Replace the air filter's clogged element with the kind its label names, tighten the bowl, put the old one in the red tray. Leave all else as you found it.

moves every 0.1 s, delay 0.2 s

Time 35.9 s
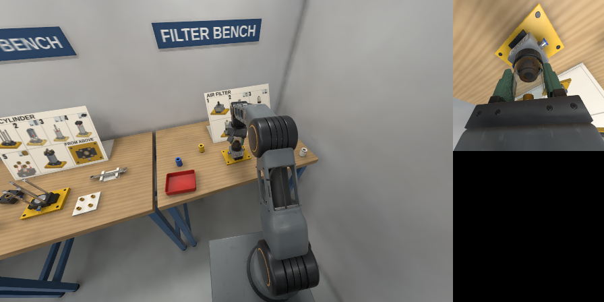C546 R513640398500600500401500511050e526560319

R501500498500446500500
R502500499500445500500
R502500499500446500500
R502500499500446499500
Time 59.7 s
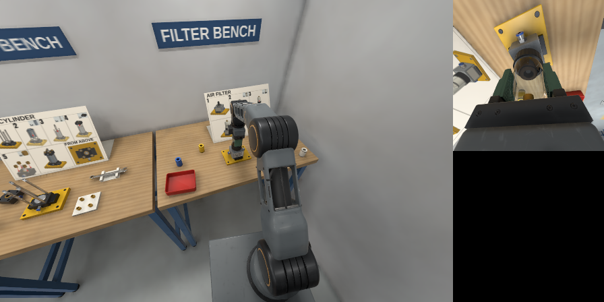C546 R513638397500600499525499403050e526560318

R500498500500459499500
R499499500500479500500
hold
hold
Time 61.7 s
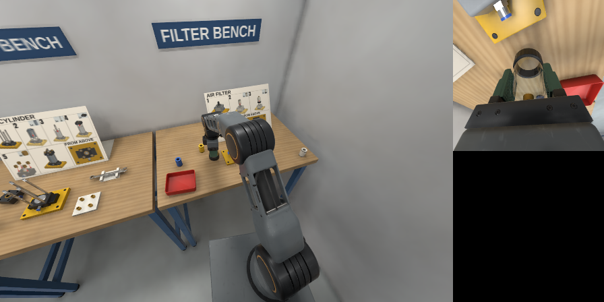C546 R481652388501600499505499400050e512564319

hold
hold
R500500500
hold
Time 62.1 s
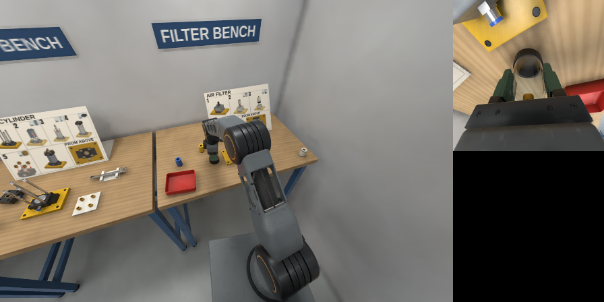C546 R481655388500600499504499400050e511565319

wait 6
R500500500500500500516
hold
hold
hold
hold
hold
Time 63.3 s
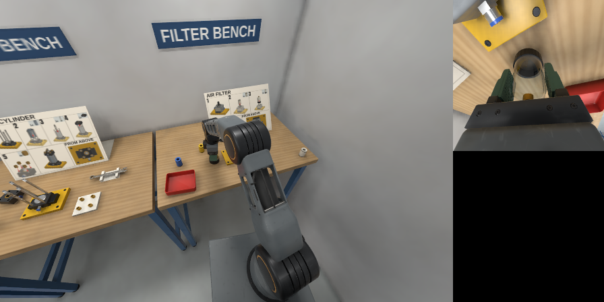C546 R481655388500600500504500400064e511565319

R500497500
R501486500500502500500
R502471500500508500500
R506457501500526500500
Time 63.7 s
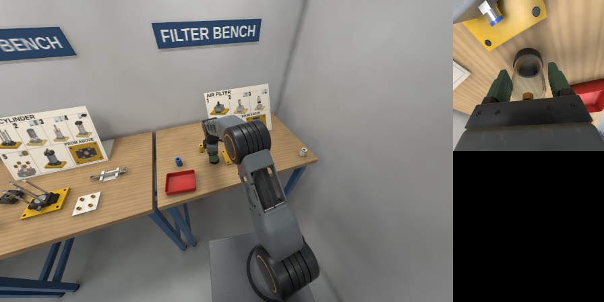C546 R481654388500600499503499400066e511565319

R513451503500542500500
R532461509500550500500
R549478515500551501500
R557494518500551501500
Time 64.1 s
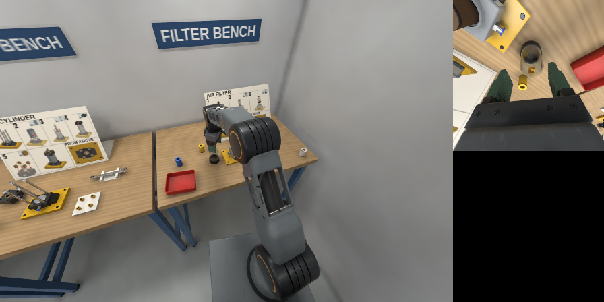C546 R488634390500600500451500413066e517558314

R554505517499549500500
R540522513499543500500
R525533509500534500500
R511530504500519499500
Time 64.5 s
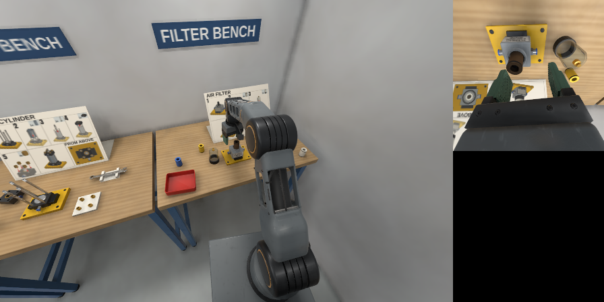C546 R510637397499600500405499468066e525559318

R503521501
R500510499
hold
R500500500
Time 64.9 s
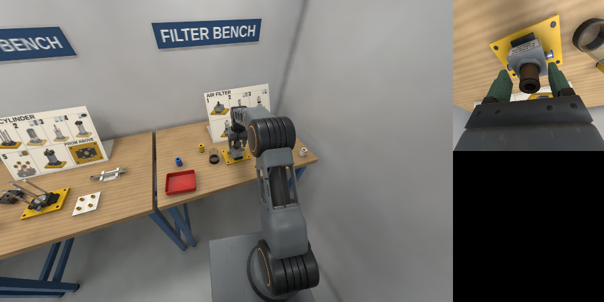C546 R513646398500600499401500484066e526562321

hold
R500500500500500500460
R500499500500500500460
R500500500500500500460
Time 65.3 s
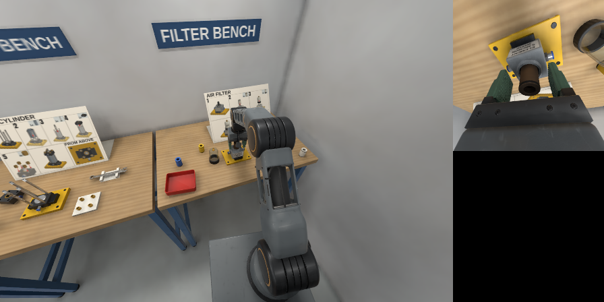C546 R513646397500600500401500484066e526562321

hold
R500500500500500500460
R500500500500500500460
R500500500500500500460
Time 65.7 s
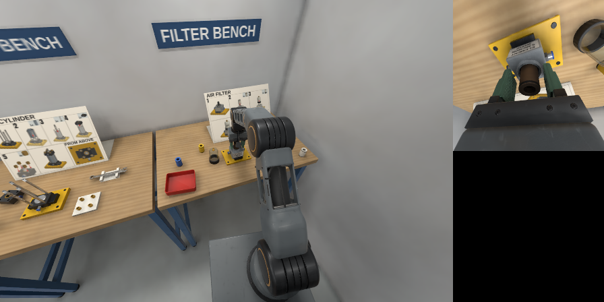C546 R513646397500600500401500484042e526562321

R500500500500500500467
hold
hold
R500496500
R500484500
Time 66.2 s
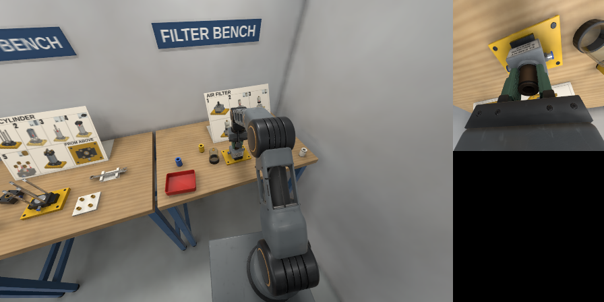C546 R513646397500600500401500484030e526562321

R499470498500499500500
R492457494500497500500
R482453487500494500500
R468461477500491500500
